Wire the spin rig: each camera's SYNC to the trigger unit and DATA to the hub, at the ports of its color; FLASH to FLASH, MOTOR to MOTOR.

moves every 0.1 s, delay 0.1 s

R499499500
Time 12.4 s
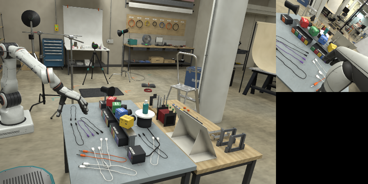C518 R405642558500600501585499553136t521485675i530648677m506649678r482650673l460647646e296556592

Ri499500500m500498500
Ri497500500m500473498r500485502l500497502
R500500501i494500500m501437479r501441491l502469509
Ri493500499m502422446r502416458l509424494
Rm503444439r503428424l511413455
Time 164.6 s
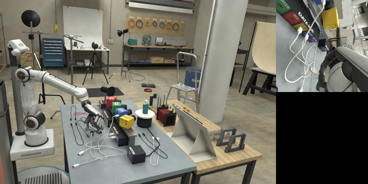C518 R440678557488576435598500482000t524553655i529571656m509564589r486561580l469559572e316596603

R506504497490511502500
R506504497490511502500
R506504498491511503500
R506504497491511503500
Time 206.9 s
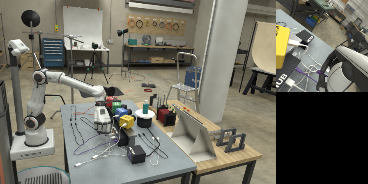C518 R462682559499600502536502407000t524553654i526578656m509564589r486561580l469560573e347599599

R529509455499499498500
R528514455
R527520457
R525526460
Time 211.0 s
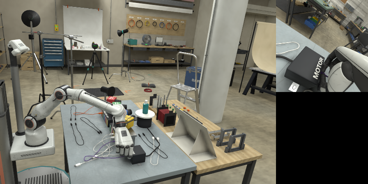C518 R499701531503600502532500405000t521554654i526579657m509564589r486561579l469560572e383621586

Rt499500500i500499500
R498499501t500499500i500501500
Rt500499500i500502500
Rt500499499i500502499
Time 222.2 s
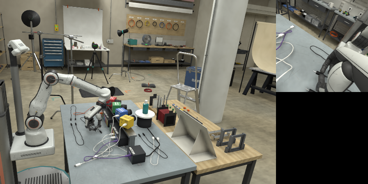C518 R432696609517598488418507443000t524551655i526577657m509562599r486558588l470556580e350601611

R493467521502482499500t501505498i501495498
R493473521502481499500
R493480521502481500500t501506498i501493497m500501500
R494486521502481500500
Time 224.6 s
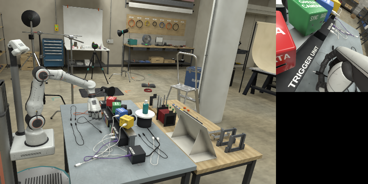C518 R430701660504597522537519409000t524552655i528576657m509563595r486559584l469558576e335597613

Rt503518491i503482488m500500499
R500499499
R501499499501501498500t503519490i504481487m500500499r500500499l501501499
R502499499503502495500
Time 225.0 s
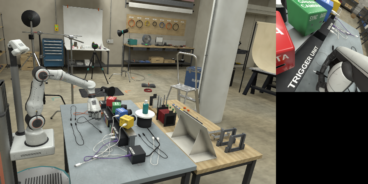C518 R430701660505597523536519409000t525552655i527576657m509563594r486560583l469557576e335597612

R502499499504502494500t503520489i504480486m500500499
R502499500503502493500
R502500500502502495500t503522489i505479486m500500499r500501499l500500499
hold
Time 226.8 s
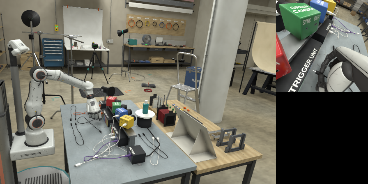C518 R432701659515595527535520408000t525552655i529576658m509564588r485561578l468560571e332597610

R501499500499501502500
R501499500499501503500
R501499500499500504500
R501499500498500504500
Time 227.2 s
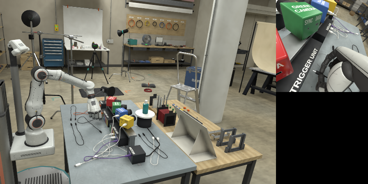C518 R433701660511596525533520408000t525552655i529576657m509564588r485561578l468560571e334597612

R501499500498501504500
R501499500499501503500
R502499501499501503500
R503499501
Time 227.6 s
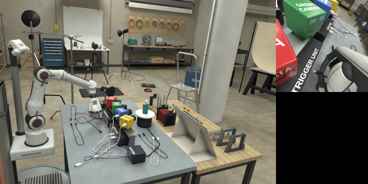C518 R433701660506597523531520407000t525552655i529576657m509564588r485561578l468560571e338598614

R505499502
R505499502
R505499501
R503499500
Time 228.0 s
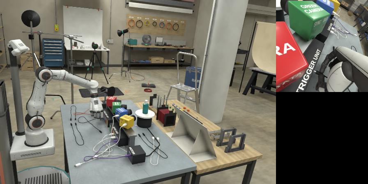C518 R435700661506597522531519407000t525552655i529576657m509564588r485561578l468560571e340598616

hold
Rt504515493i501485490m500500501r500500501l501499501
Rt504518491i502483488
R501500500t504522489i503479486
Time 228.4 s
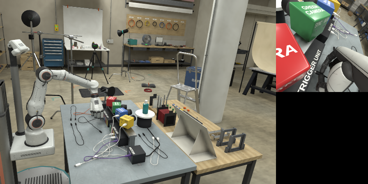C518 R436700661506597522531520407000t525551655i526576657m509564589r485561579l468559572e340598616

R503500501t505524487i505478485
R506499503t505527485i506476482
R509499504
R509500504
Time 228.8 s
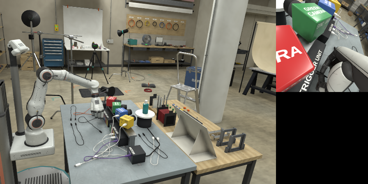C518 R437700662506597522531519407000t524552655i526576657m509564589r486561579l468559572e341599617

R510499505i506476483
R511499506t505526485
R510499505
hold
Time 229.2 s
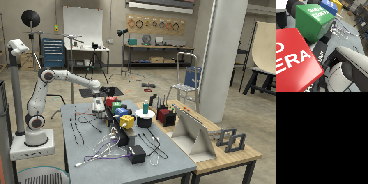C518 R439701663506597522530520407000t522553654i526577658m509564589r486561579l468559572e343600618

hold
R502497500
R498497498
R498498498
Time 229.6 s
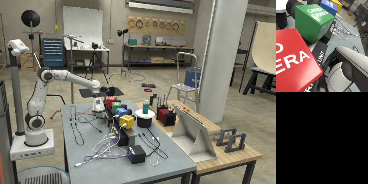C518 R439700663507597523531520407000t522553655i526577658m509564589r486561579l468559572e342599617

hold
hold
Rt503514493i503487492
Rt500499500i500499500
Ri500501500
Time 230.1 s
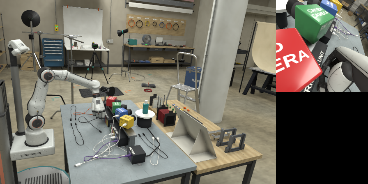C518 R438700662506597522531520407000t523552655i527577658m509564589r486561579l468559572e342599617

Rt500498500i499502500
Rt500498500i500502500
R499500499t500497500i499503500
Rt501492500i499510499m500498506r500498505l501498504
Ri498510499m500497510
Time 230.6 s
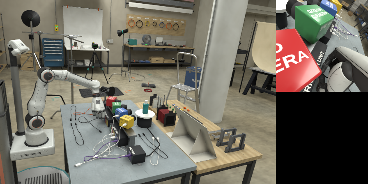C518 R438700662506597522531520407002t522549655i526580658m509564589r486561579l468559572e342599617

Rt501496500i499507499m500497511r500498510l501497508
Rt501500500m499500509r500498507l500499505
Rm499501506r500500505l500500505
Rm500500503r500500503l501500502
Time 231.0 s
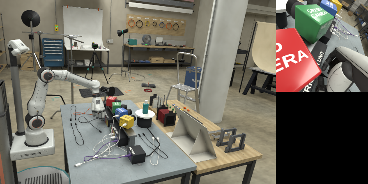C518 R438700662506597522531520407010t524544655i525589657m509561602r486558590l469556580e342599617

Rm500500503r500500503l501500502
Rl501500502
R498495498r500499502l501500502
R497488496
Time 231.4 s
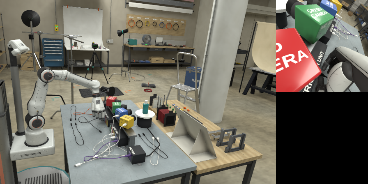C518 R438700662506597522531520407010t524544655i525590657m509561605r486558593l469556583e342599617

R492481494l501499501
R484477492
R481477492
R484481494
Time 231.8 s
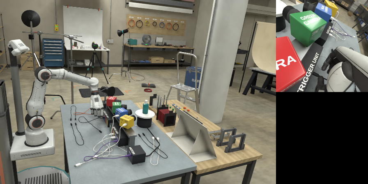C518 R433692660506597523531520407010t524544655i525590657m509561605r486557594l470555584e335597612

R489488496
hold
R499499499
hold
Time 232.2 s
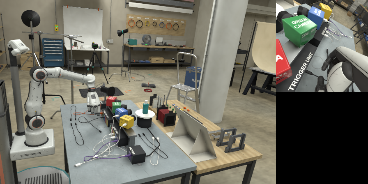C518 R429688659506597523531520407010t524544655i525590657m509561605r486557594l470555584e332597610

hold
R501500495500504500500
R501500490500508499500
R503501486499513498500
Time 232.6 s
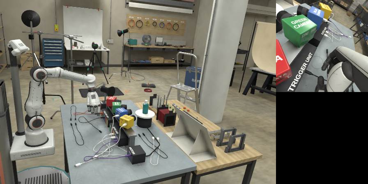C518 R430688658507597522527519406010t524544655i525590657m509561605r486557594l470555584e333597610

R503501483498517497500
R504501482498518497500
R504501482498518497500
R504501481498518497500
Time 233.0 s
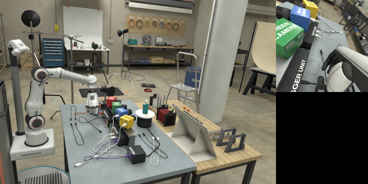C518 R431688650516597517503517401010t524544655i525590657m509561605r486557594l470555584e335597612

R504500482498518498500
R505500482497518498500
R505500482497518498500
R504500482497518498500
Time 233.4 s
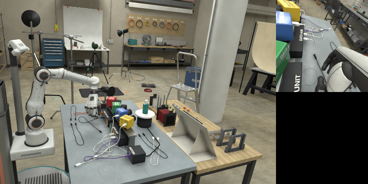C518 R434689642523597508477514404010t524544655i525590657m509561605r486557594l470555584e340598614

R504501482497518498500
R505502483497518498500
R505503482497518499500
R505506482496518499500
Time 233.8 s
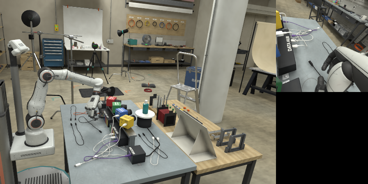C518 R436689633527596497451511413010t524544655i525590657m509561605r486557594l470555584e346600616

R505508482496518499500
R506511483497518499500
R505513483497517499500
R504512486497513500500
